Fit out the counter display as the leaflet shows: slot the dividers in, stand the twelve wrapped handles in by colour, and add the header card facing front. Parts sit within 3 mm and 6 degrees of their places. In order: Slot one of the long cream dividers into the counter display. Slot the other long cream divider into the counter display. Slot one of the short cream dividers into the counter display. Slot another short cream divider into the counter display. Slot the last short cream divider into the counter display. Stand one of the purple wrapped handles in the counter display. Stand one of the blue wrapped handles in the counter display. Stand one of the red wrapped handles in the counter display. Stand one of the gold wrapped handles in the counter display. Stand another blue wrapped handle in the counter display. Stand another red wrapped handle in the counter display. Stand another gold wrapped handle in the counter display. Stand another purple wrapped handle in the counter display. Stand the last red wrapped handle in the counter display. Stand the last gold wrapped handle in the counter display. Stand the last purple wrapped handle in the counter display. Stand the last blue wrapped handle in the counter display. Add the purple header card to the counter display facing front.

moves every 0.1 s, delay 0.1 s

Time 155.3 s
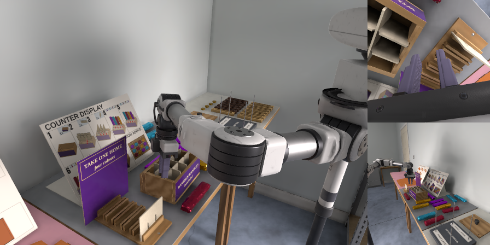C524 R486625430493599489538493408024e525559352

R493498471498480505500
R494499472498480505500
R494499471499480504500
R494499472499480505500
R493498471499481505500
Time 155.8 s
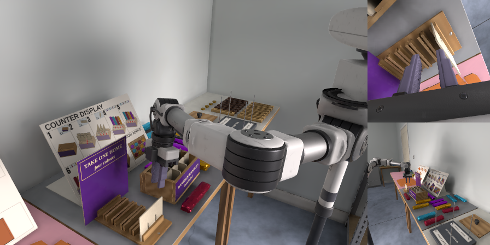C524 R482624415490598484568495427024e531557344

R494498472499481505500e512499487
R494498473499482505500e511501488
R496499483499488503500
R498500492
R500501499500499500500
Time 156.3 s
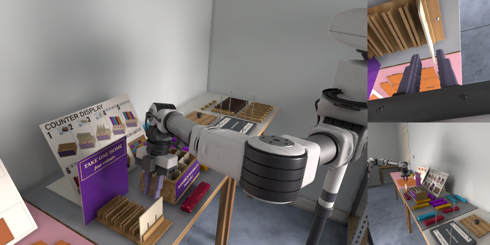C524 R479623404488597480586500448024e535556340

hold
hold
R501510501
R501520502
R501525502
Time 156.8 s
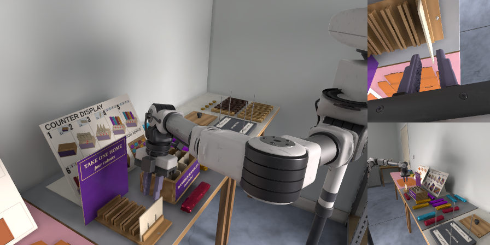C524 R480626404488597479586500449024e535558340

R500523501
R501520500
R501517500
R500511500
hold
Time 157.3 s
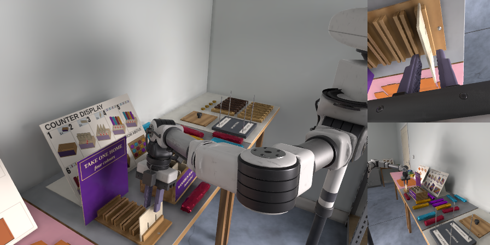C524 R480636404488597480586500449024e534563340

hold
R500499500500500500476
hold
R500500500
hold
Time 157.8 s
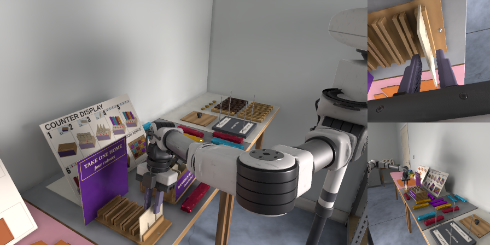C524 R480637404488597480586500449009e534563340

hold
hold
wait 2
R500490500
R500478500
R500466500
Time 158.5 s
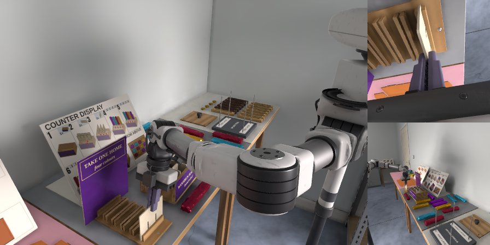C524 R480633404488597479586500449002e534561340

R500460501
R501459503500501500500
R501462506500504500500
R504471514500509499500
R505480522501513499500
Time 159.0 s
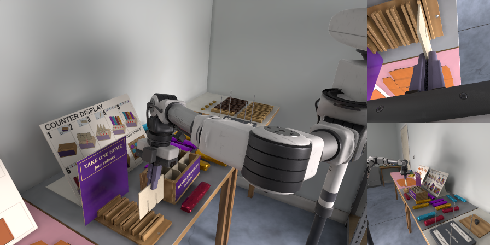C524 R481614407487597481583500444002e536551341

R507488530501517499500
R508491533501520499500
R509493535501521498500e487502515
R508494535501521498500e487504514
R508494536501521499500
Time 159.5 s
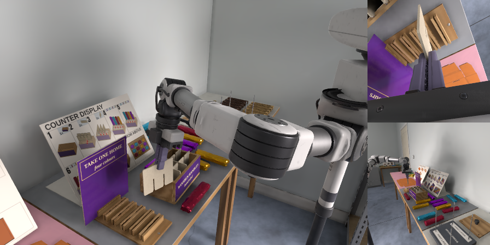C524 R485610423484598487560499420002e531551347

R509494535501521499500
R510493535501521499500
R509494535501521499500
R509495536501521499500
R509495537501521500500
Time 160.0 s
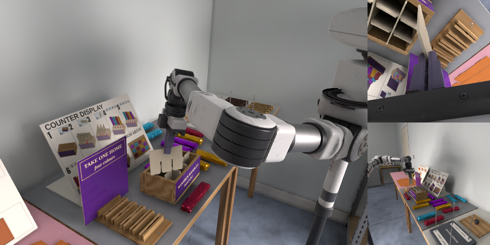C524 R490607441482598495527500404002e524551356

R510495538501521500500
R510495538500521501500
R510496538500521501500
R510496538500521502500
R510497538501521502500
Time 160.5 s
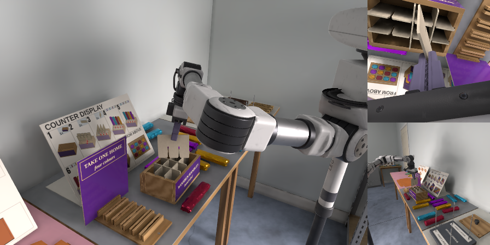C524 R495604460480598502490500401002e518550368

R510497537501521502500
R509499533500521502500
R507503528500520502500
R505514518500514502500
R503522509500508501500
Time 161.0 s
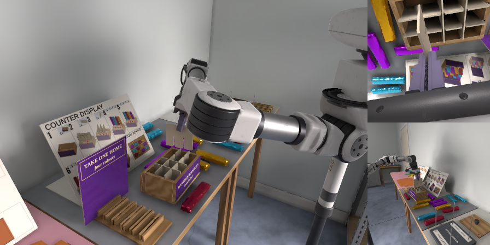C524 R499606475478597509458499409002e515552378

R501517503
R500507501
hold
hold
R500505500
R499511500501500500500
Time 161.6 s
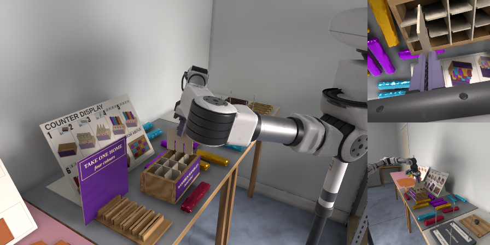C524 R500610476478597510455499411002e514554379

R499515500e498513499
R499515499e499511498
R500516500e499508499
R500517500e499507500
R500520500e498512501
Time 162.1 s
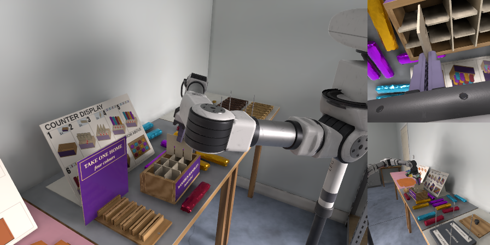C524 R500617475478597511455500411002e514559378

R500525500e498514501
R500524500
R500522500
R500522500
R500523500
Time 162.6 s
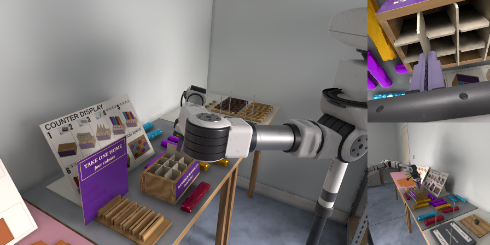C524 R499629475478597511455500411002e513565379

R500521500
R500515500
R500508500
R500503500
R500503500500500499500
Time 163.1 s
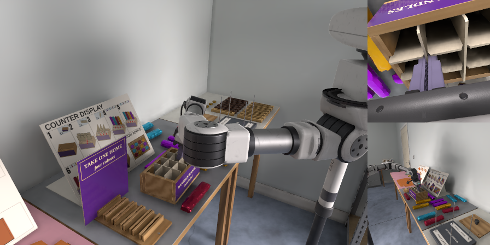C524 R499636475478597511455500411002e512568379

hold
hold
R500503500500500499522
hold
hold
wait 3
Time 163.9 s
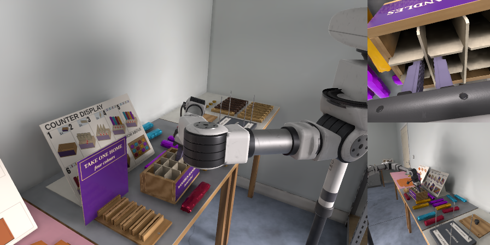C524 R499637475479597511455500411024e512568379

hold
hold
R500492500
R501483499
R502473499
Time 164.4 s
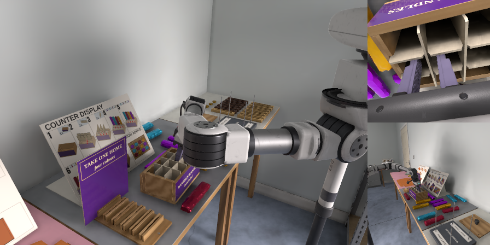C524 R499634475479597511455500411024e513567379

R502468499
R501466500
R500470500
R500482500
R500493499
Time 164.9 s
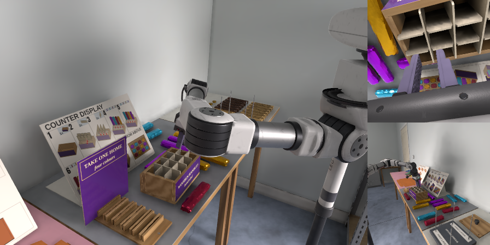C524 R500619475479597511455500411024e514559378

hold
R500500500
hold
B500499500
B499496500
B498490500
B497484499
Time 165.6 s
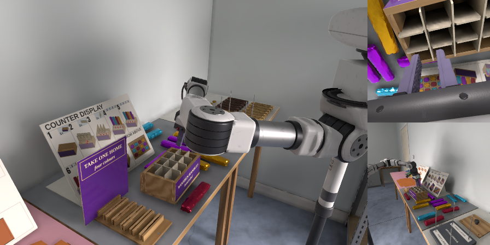C524 R500619476479597511455501411024e514559379

B497479499
B496474499
B495470500
B494465499
B493462499
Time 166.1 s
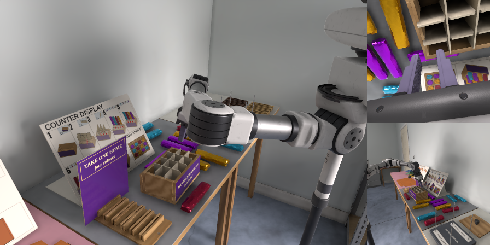C524 R503619488479597511455501411024e516559393

B493459499
B492457499
B492455499
B492454499
B492454499
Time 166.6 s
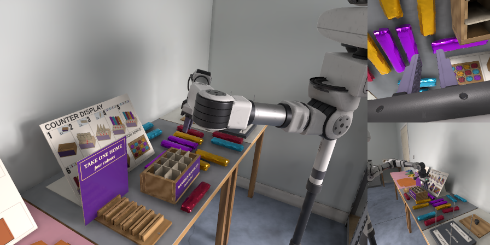C524 R507619510479597511455500411024e520559415

B492454499
B492455499
B493457499
B493459499
B493462499
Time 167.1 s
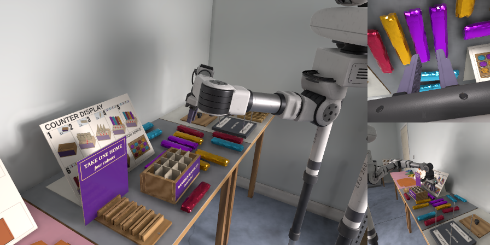C524 R511619534479597511454500411024e524559438

B494466499
B495470499
B496474500
B496479500
B497485500
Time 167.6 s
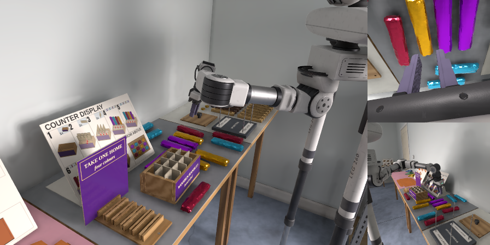C524 R514619550479597511454500411024e527559453

B498490499
hold
hold
B500499500
B500498500
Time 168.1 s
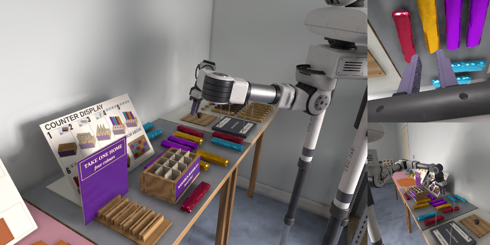C524 R515619553479597511454500411024e528559456

B499496500
B499496500
B499495500
B499494500
B499493500
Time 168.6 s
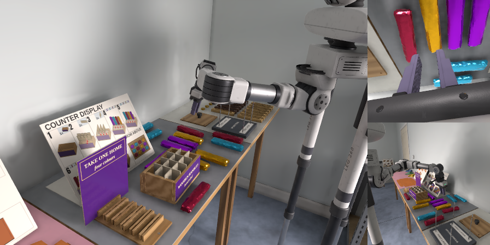C524 R516619555479597511454500411024e528559458

B499492500
B499491500
B498491500
B498490500
B498490500
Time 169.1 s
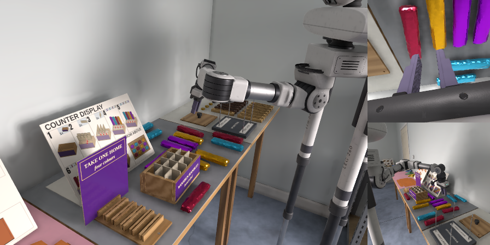C524 R516619559479597511454500411024e529559462

B498489500
B498489499
B498489499
B498489500
B498489500
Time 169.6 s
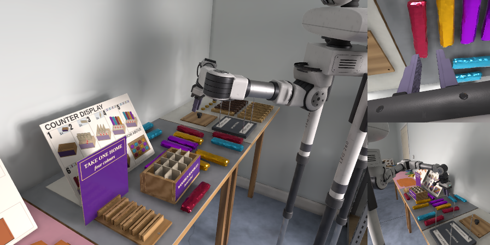C524 R518619565479597511454500411024e530559468

B498488500
B498488499
B498489500
B498489500
B498490500
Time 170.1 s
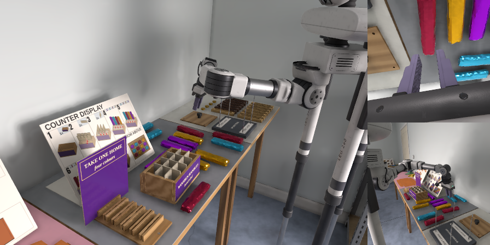C524 R519619571479597511454500411024e531559474

B498490500
B499490500
B499490500
B499491499
B498493499
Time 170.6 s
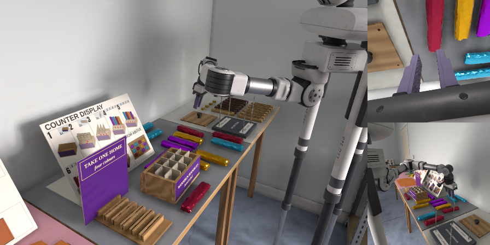C524 R520619576479597511454500411024e532559479

B498494500
B499494500
B499494500
B500495500
B499497500
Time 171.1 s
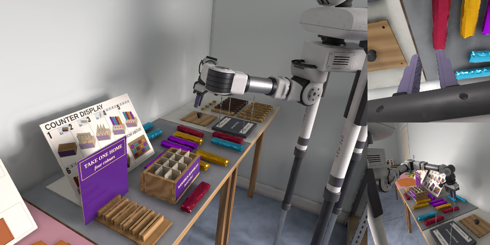C524 R521619579479597511454500411024e532559482

B500498500
hold
hold
hold
hold
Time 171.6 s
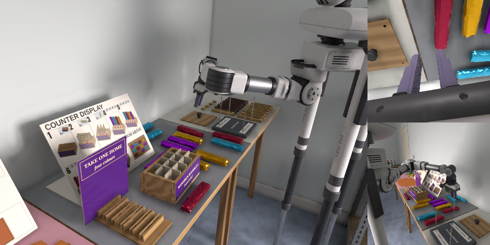C524 R521619580479597511454500411024e532559483

hold
hold
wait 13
R499503489501500502527
R498507476502501503500
R497511462503501505500
